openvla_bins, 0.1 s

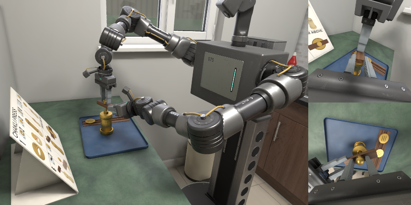R -228 -13 1042, -5 92 38, -68 -31 66, 35. L -191 22 1023, -77 0 64, 62 -27 74, 23. Camera 577, 5 -92 -38

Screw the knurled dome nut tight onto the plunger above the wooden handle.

128 128 129 130 87 111 82 128 128 128 128 128 128 31
